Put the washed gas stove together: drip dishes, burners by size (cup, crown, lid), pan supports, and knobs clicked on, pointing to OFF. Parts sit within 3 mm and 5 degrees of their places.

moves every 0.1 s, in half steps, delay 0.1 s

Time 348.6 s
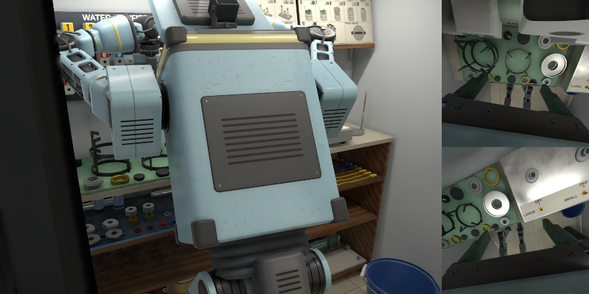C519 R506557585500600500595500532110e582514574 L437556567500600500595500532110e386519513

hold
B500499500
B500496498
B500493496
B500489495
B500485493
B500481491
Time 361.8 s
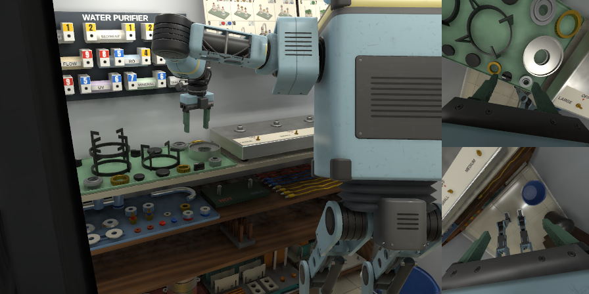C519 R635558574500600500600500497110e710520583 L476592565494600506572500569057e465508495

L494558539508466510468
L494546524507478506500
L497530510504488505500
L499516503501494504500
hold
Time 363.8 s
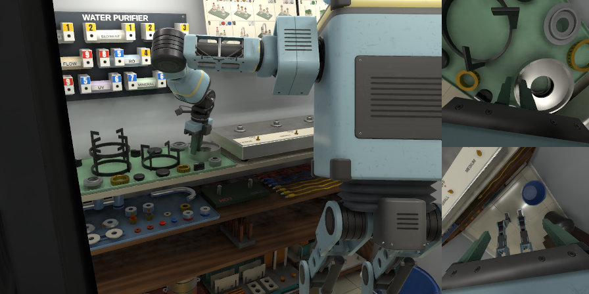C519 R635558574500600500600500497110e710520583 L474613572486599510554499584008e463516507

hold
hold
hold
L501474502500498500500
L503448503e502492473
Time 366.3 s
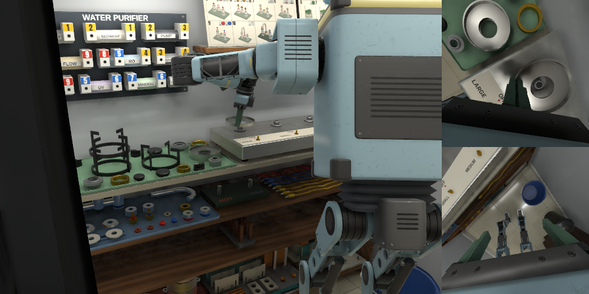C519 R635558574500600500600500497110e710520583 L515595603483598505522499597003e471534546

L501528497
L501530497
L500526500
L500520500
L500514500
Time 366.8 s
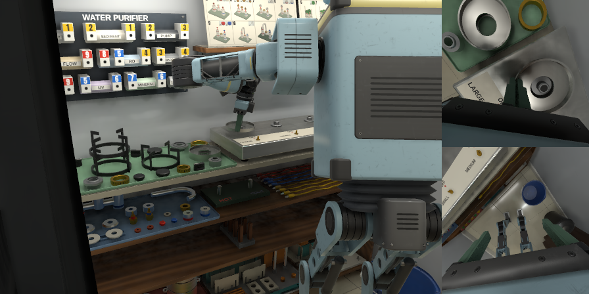C519 R635558574500600500600500497110e710520583 L515602602483598505523499597003e471537546

L500510500
L500508500
L500504500
hold
hold
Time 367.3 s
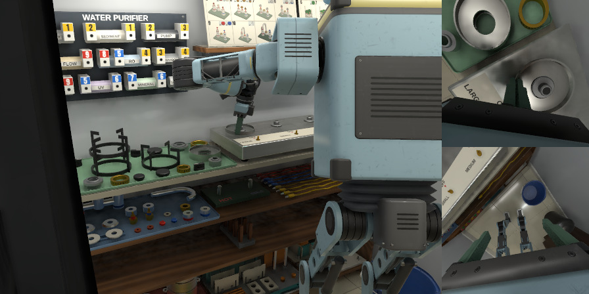C519 R635558574500600500600500497110e710520583 L515603603483598505522499597003e472537546

hold
hold
L500500500
hold
hold
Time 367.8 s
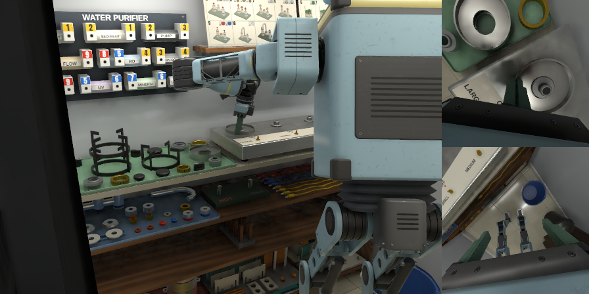C519 R635558574500600500600500497110e710520583 L515603603483598505523499597003e472537546

hold
L500500500500500500515
hold
hold
hold
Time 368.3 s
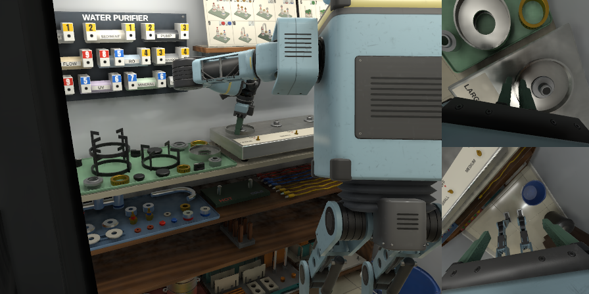C519 R635558574500600500600500497110e710520583 L515603603483598505523499597018e472537546

hold
hold
L496474500499500503500
L486454497
L453468495501498508500
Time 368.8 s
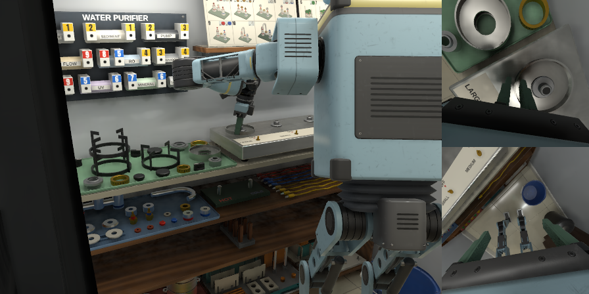C519 R635558574500600500600500497110e710520583 L514600603482598504523500597018e471535545

L417502492501498514500
L397530489502500516500
L399544490504500516500
L419548491503500514500
R500500500 L442542495504500509500
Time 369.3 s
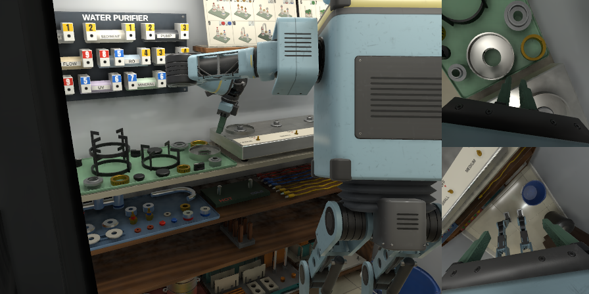C519 R635558574500600500600500497110e710520583 L494603600471596506522501598018e467533536

L471530496502500506500
L489518498
L500508500
hold
hold
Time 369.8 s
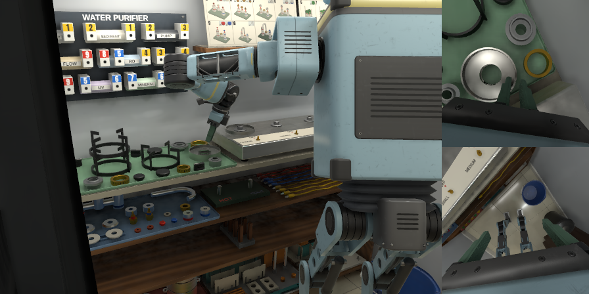C519 R635558574500600500600500497110e709520583 L486610599467594507522500598018e466533534

hold
hold
L499514503
L499526503
L499528503
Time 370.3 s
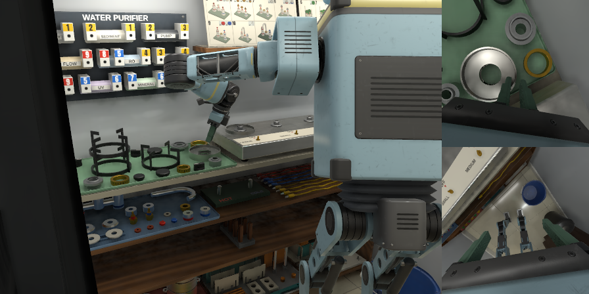C519 R635558574500600500600500497110e709520583 L486611599467594507522500598018e467534534

L501520502
L500514500
L500508500
L500504500
hold
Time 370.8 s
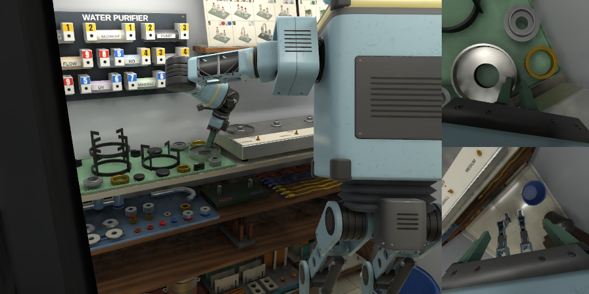C519 R635558574500600500600500497110e709520583 L486616600467594507522500598018e467536535

hold
L500500500500500500482
hold
hold
hold
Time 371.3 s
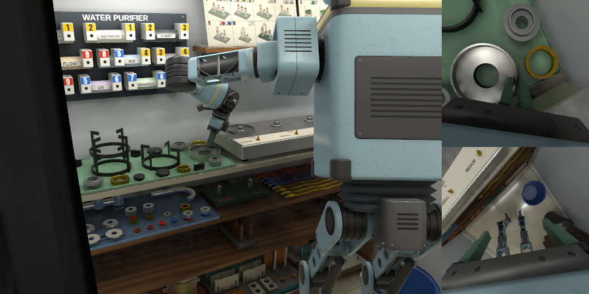C519 R635558574500600500600500497110e709520583 L486616600467594507522500598004e467536535

hold
hold
L503470501500504500500
L506440504500508500500
L521416511501514502500
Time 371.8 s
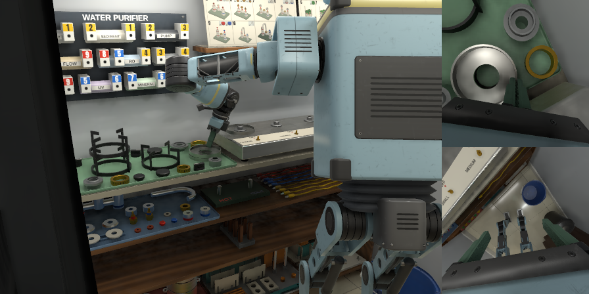C519 R635558574500600500600500497110e709520583 L486614600467594508523500597003e467535535

L542410520500520500500
L566428532500524500500
L586456544500528500500e521508558
L601478549500530500500
L601488551500528500500
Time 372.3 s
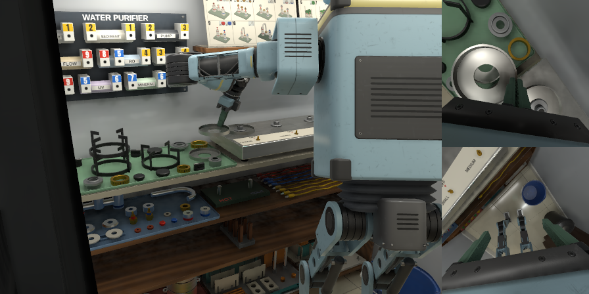C519 R635558574500600500600500497110e709521583 L500595607469594515541499591003e469533540

L603494550500530500500
L603494550500532500500
L603494550500534500500
L603494550500536500500
L605494549500536500500
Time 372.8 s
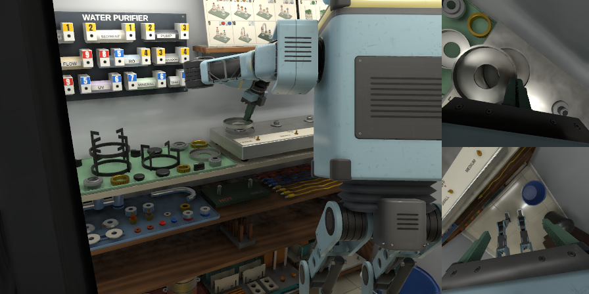C519 R635558574500600500600500497110e709520583 L527593620474594523566500575003e481539561

L605494549500534500500
L605492549501532502500
L602492548500530500500
L604494547502530499500
L599498545502530499500
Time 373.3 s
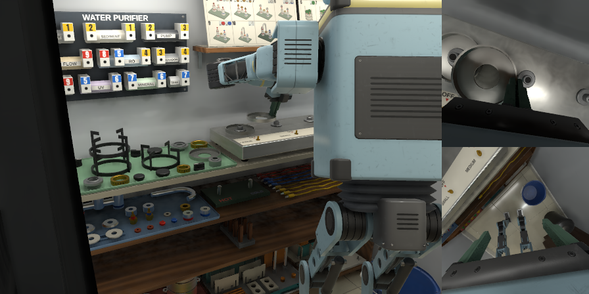C519 R635558574500600500600500497110e709520583 L556592634482594529586501551003e500542578

L576512535500526500500
L552522523500522500500
L524522512500516500500
L506514504500508500500
L500506500
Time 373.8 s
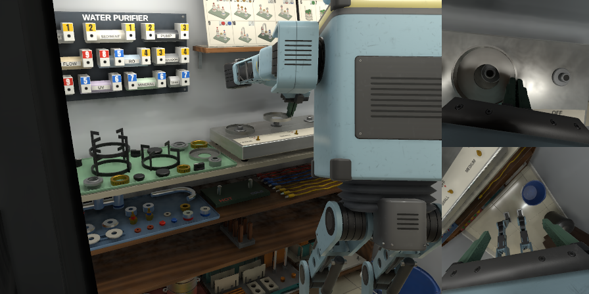C519 R635558574500600500600500497110e709521583 L574595643489594533595500531003e514543586

hold
hold
hold
hold
L497516503
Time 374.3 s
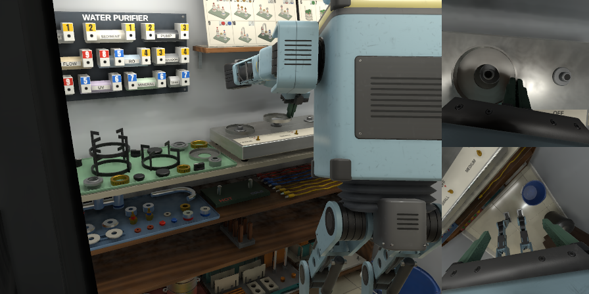C519 R635558574500600500600500497110e709521583 L574596643490594533595500530003e514543585

L496530506
L498532505
L501522502
L502516499
L500512500
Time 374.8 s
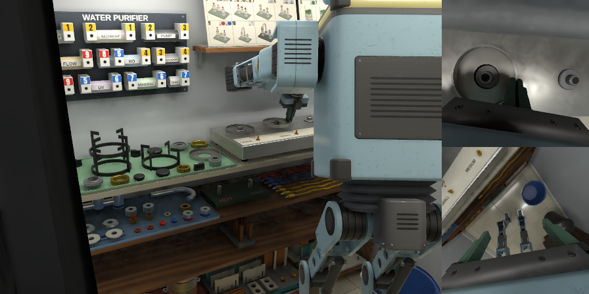C519 R635558574500600500600500497110e709521583 L573602644490594533595500530003e514546585

hold
L500502500
hold
hold
hold
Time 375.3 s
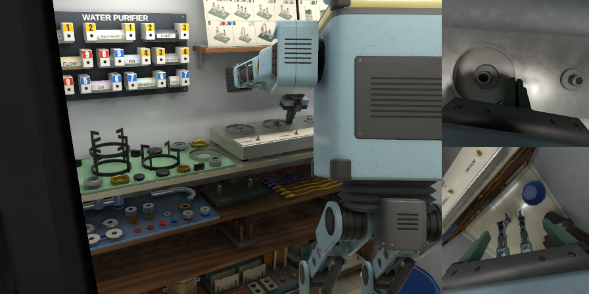C519 R635558574500600500600500497110e709521583 L573603644489594533595501530003e515546585

L500500500502500499515
hold
hold
hold
hold
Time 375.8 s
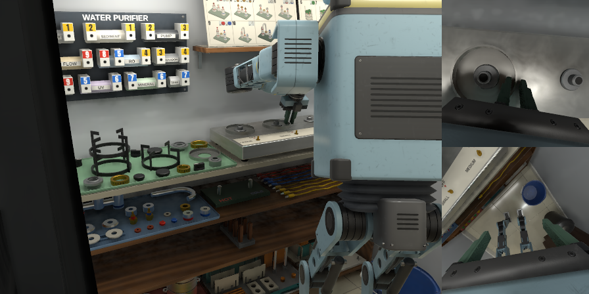C519 R635558574500600500600500497110e709521583 L573603644490594533596500530018e514547585

hold
L494474496500498500500
L483448489500494500500
L457442472500490500500
L430456452498488501500
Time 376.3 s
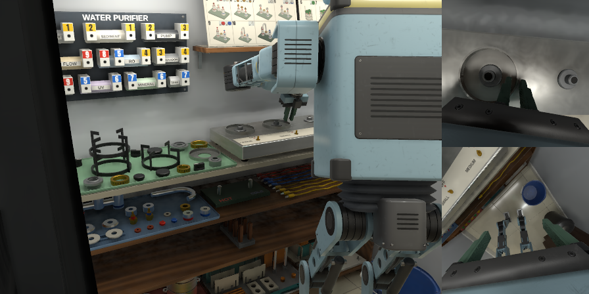C519 R635558574500600500600500497110e709520583 L572598643489594533595500532018e512544585

L413478442498486501500
L407498438500488500500
L404508436500490500500
L407510438500490500500
L407510438498488501500
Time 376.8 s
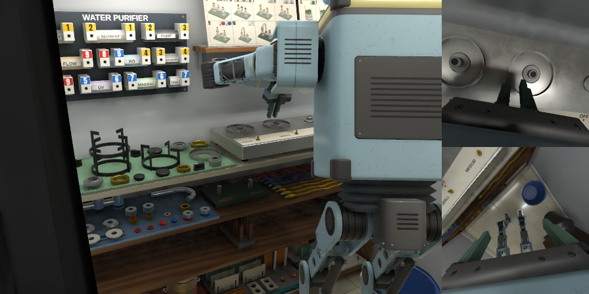C519 R635558574500600500600500497110e709521583 L549593627485594532591500542018e491541571

L407510438498486501500
L407510438498486501500
L407510438499486498500
L406510436500486500500
L406510436500486500500
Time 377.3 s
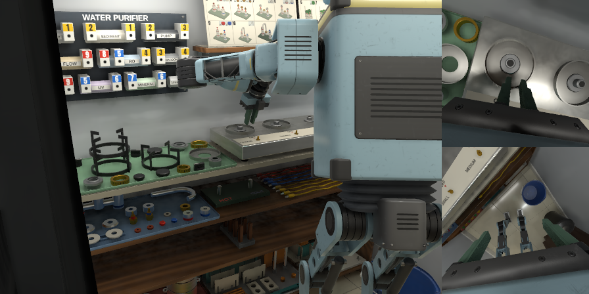C519 R635558574500600500600500497110e709521583 L524595610482594529585500552018e473536549

L407510438498488501500
L407508438498488501500
L407508438500488500500
L407510438500488500500
L407512438500488500500
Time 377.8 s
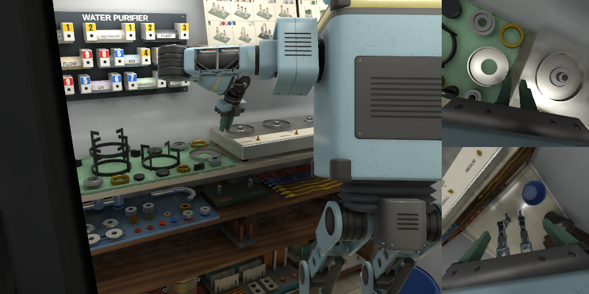C519 R635558574500600500600500497110e709521583 L499597592478594527578500562018e463525522

L407516438500488500500e501456416
L415526443500488500500
L426540449500488500500
L449552462498490501500
L470552479498492501500
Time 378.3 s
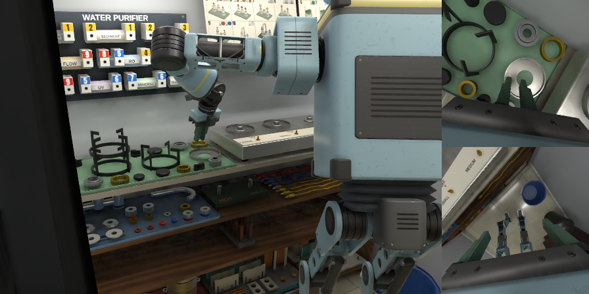C519 R635558574500600500600500497110e710520583 L474605575475594524570500571018e463514502

L489538494
L497522497500498500500
L500508500
hold
hold
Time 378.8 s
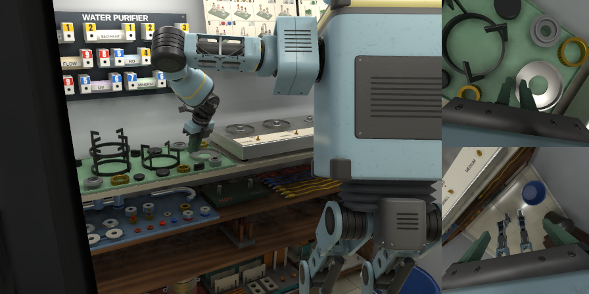C519 R635558574500600500600500497110e709520583 L472612574475594523568500573018e463515504

L500500500
hold
hold
L503514501
L503528501
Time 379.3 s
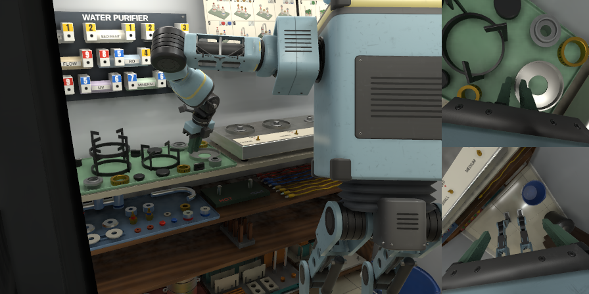C519 R635558574500600500600500497110e709520583 L472613574475594523568500573018e463515505

L503530501
L501524502
L503516501
L500510500
hold
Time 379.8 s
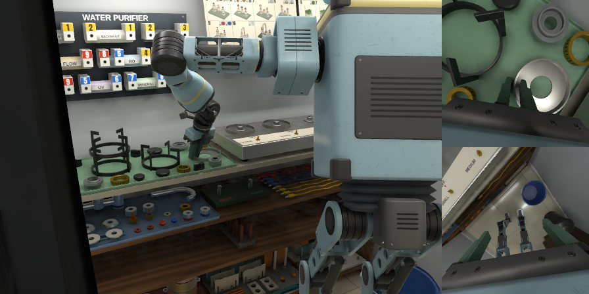C519 R635558574500600500600500497110e709520583 L472619574475594523568500573018e463518508

hold
L499500498500500500482
hold
hold
hold
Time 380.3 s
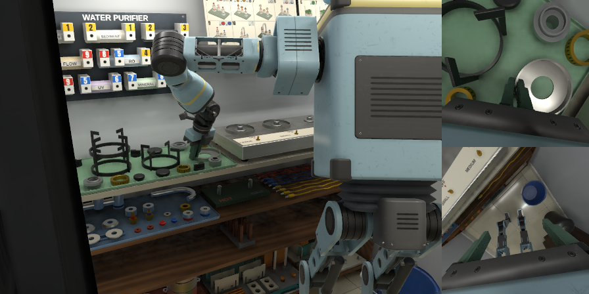C519 R635558574500600500600500497110e709520583 L472619574475594523568500573004e463518508

hold
hold
L503472501
L506440504
L518410512502500499500e504478462
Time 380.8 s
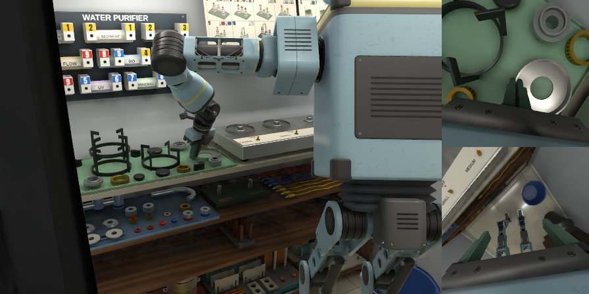C519 R635558574500600500600500497110e709520583 L472617574475594523568501573003e463517507

L537396524
L565406541
L588432556
L603466567
L609488571
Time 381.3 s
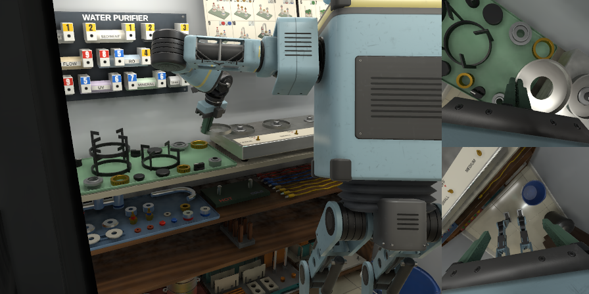C519 R635558574500600500600500497110e709520583 L486594582475594524568500573003e463517508

L614496571
L614498571
L614498571e547552632
L611498570e560542625
L611498570e570538619
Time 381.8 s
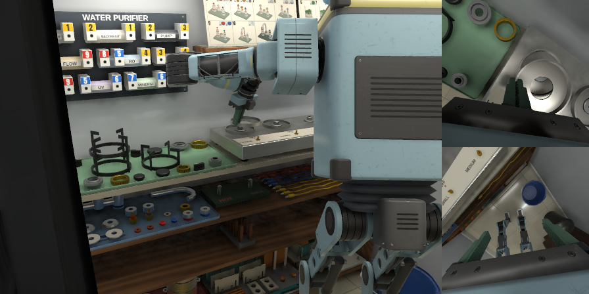C519 R635558574500600500600500497110e709520583 L516593602475594523568500573003e469533542

L613500570e583534614
L614498571
L614498571
L615500569
L613498570
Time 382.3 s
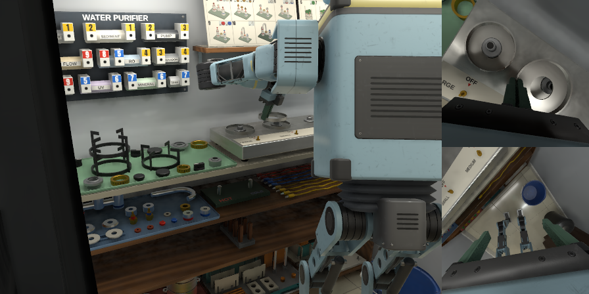C519 R635558574500600500600500497110e709520583 L549593623475594523568500573003e499543577

L613498570
L614498571
L611498570
L605500566
L583504553
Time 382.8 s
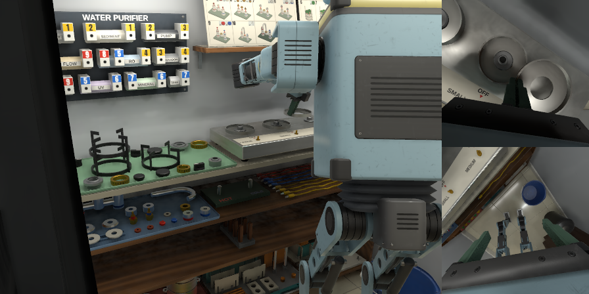C519 R635558574500600500600500497110e709520583 L579592642474594523568501574003e531542591

L560510537
L530512521
L510512509
hold
hold
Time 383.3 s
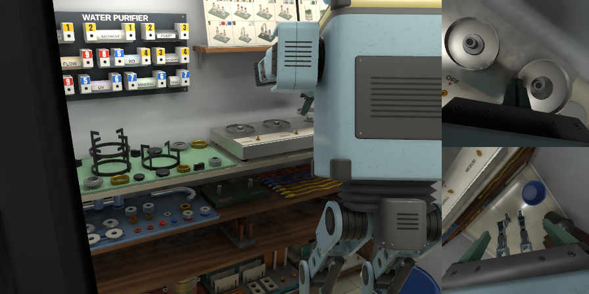C519 R635558574500600500600500497110e709520583 L590595649475594524568500573003e541542592

hold
hold
L500500500
hold
hold
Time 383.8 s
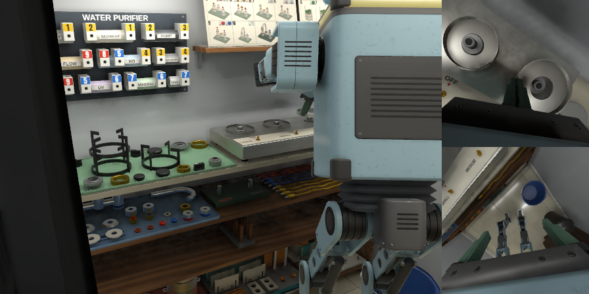C519 R635558574500600500600500497110e709520583 L590595649475594524568500573003e541542592

L498518501
L498534501
L498536501
L500526500
L502520499
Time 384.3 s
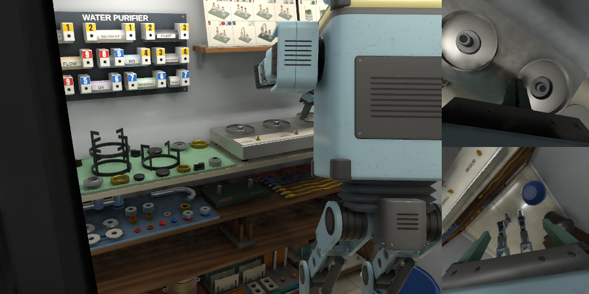C519 R635558574500600500600500497110e709520583 L590600650475594524568500573003e542544592

L500512500
L500506500
hold
hold
hold
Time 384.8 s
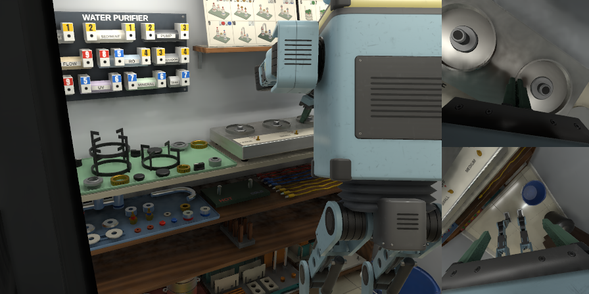C519 R635558574500600500600500497110e709520583 L590603650475594524568500573003e542545591

hold
L500502500500500500514
hold
hold
hold
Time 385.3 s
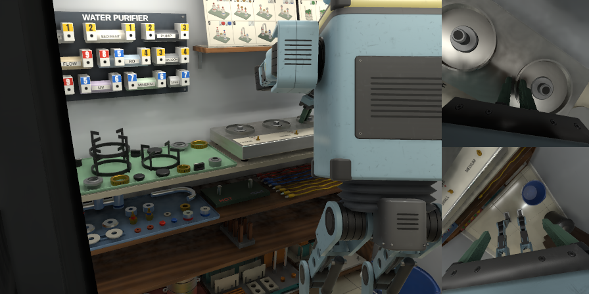C519 R635558574500600500600500497110e709520583 L590603649475594524568500573017e542545591

hold
hold
L490478497500498500500
L473456491501496502500
L436456480503496503500
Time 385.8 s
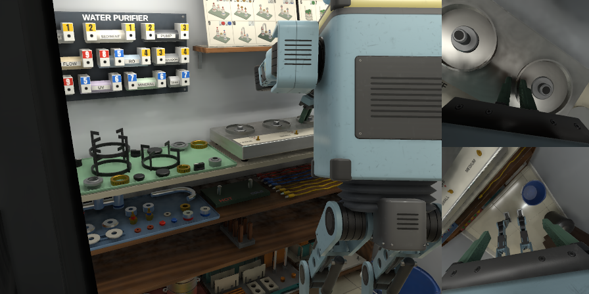C519 R635558574500600500600500497110e709521583 L589602649475594524568500574017e541545591

L401474466503496503500
L378488457501496504500
L373496455501496504500e381504459
L373500455501496502500
L376498456501496502517
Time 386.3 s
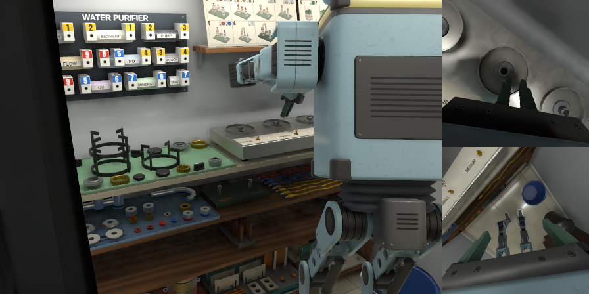C519 R635558574500600500600500497110e709520583 L564595640471592525565499576017e515543586

L376498456501496504500
L376500458501494504527
L374498457501494504500
L376498456501496504526
L377498456502496506500
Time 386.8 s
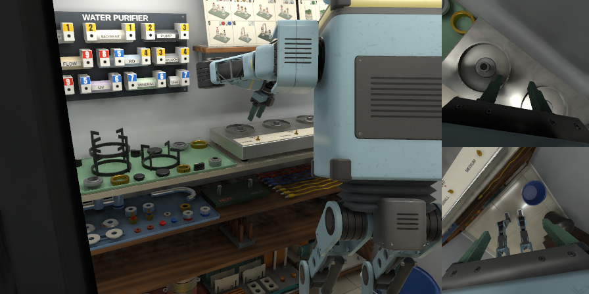C519 R635558574500600500600500497110e709520583 L526594627468591526562499579061e482539563

L378498457504494505515
L376498456503494503500
L373498455501496504500
L376498456501496504500
L378500457501496504500
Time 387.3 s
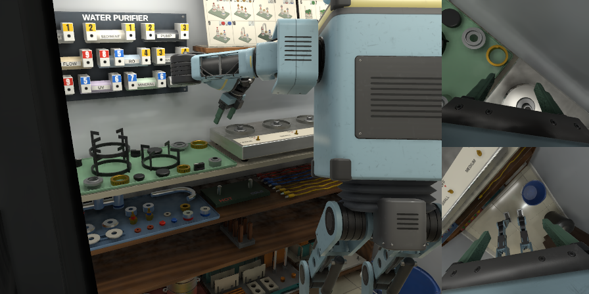C519 R635558574500600500600500497110e709520583 L496594616464589527559500581083e469532542

L378504457501496504500
L380514457501494504500
L397536463503494503500
L421554473
L453560484501498502500
